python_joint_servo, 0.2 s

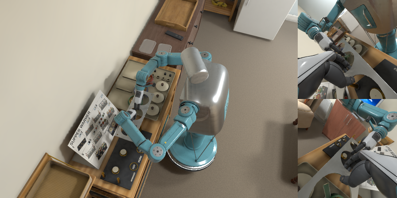R joints 96 -6 -73 82 81 -70 -5, 447 187 137, 0 0 -100, 0 100 0, 21, tips 15 29 124, 24 65 125, 7 65 125. L joints 84 76 -58 107 120 -83 -59, 448 312 137, 0 0 -100, 0 100 0, 21, tips 15 -29 124, 24 -65 125, 6 -65 126. Torso joints 163. Base. Camera 110 1051 1579, 17 -54 -82, -94 -34 3
right.servo_j([1.675, -0.104, -1.269, 1.431, 1.415, -1.214, -0.093])
right.gripper.move(0.021)
right.move_thumb(0.015, 0.029, 0.124)
right.move_index(0.024, 0.065, 0.125)
right.move_middle(0.007, 0.065, 0.125)
left.servo_j([1.461, 1.318, -1.016, 1.866, 2.091, -1.446, -1.031])
left.gripper.move(0.021)
left.move_thumb(0.015, -0.029, 0.124)
left.move_index(0.024, -0.065, 0.125)
left.move_middle(0.006, -0.065, 0.126)
torso.move(0.163)
base.move(0.000, 0.000, 0.000)

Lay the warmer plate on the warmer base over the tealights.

right.servo_j([1.676, -0.107, -1.269, 1.429, 1.415, -1.216, -0.092])
right.gripper.move(0.006)
right.move_thumb(0.017, 0.048, 0.118)
right.move_index(0.023, 0.056, 0.122)
right.move_middle(0.006, 0.056, 0.121)
left.servo_j([1.461, 1.321, -1.015, 1.865, 2.094, -1.446, -1.034])
left.gripper.move(0.006)
left.move_thumb(0.017, -0.048, 0.118)
left.move_index(0.023, -0.056, 0.123)
left.move_middle(0.006, -0.054, 0.122)
base.move(-0.011, 0.049, 0.000)
